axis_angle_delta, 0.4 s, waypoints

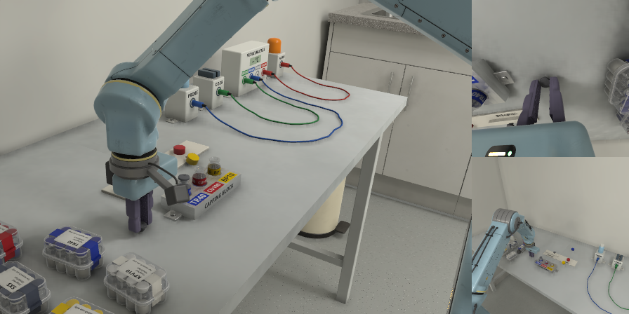R 621 214 19, -1 0 -100, 0 100 0, 16. Camera 208 689 424, 43 -80 -42, -87 -49 6

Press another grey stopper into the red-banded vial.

position: 0.0 -0.7 2.6; gripper: 0.0
